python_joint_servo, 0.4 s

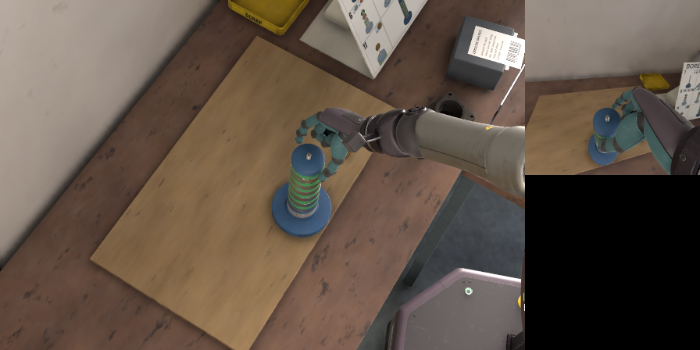R joints -24 34 -47 124 -46 -24 105, 539 -106 248, 38 32 -87, 63 -77 0, 46, tips 15 4 124, 15 86 125, 6 44 64, -10 43 57, -22 41 51. Torso joints 786. Camera 515 514 1500, 7 -41 -91, -98 -20 1
arm.servo_j([-0.414, 0.586, -0.820, 2.160, -0.806, -0.417, 1.826])
arm.gripper.move(0.046)
arm.move_thumb(0.015, 0.004, 0.124)
arm.move_index(0.015, 0.086, 0.125)
arm.move_middle(0.006, 0.044, 0.064)
arm.move_ring(-0.010, 0.043, 0.057)
arm.move_little(-0.022, 0.041, 0.051)
torso.move(0.786)

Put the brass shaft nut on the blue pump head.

arm.servo_j([-0.348, 0.498, -0.841, 2.218, -0.901, -0.442, 1.801])
arm.gripper.move(0.051)
arm.move_thumb(0.015, 0.002, 0.124)
arm.move_index(0.015, 0.091, 0.125)
arm.move_middle(0.006, 0.044, 0.073)
arm.move_ring(-0.010, 0.041, 0.065)
arm.move_little(-0.022, 0.039, 0.059)
